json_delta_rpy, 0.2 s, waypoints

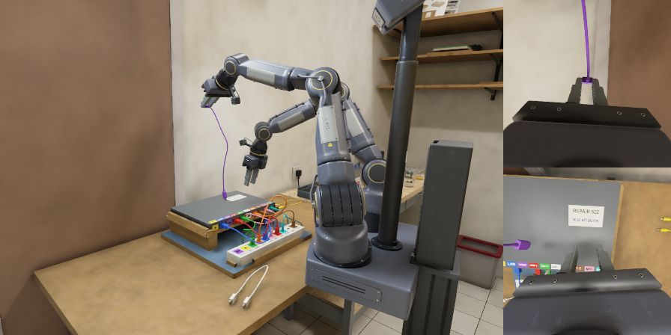R 542 -95 205, 26 -1 -97, -2 -100 0, 36. L 652 47 524, 79 -21 -58, 25 97 0, 19. Base. Camera -185 984 543, 54 -81 -21, -83 -56 2

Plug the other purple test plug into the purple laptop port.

{"right": {"position": {"x": 0.5, "y": -1.9, "z": 0.9}}, "left": {"position": {"x": -0.4, "y": 0.2, "z": 0.0}, "rotation": {"roll": 0.0, "pitch": 0.1, "yaw": 0.3}, "grip": 0.00}, "base": {"forward": -0.4, "left": 0.1, "turn_left": 0.0}}
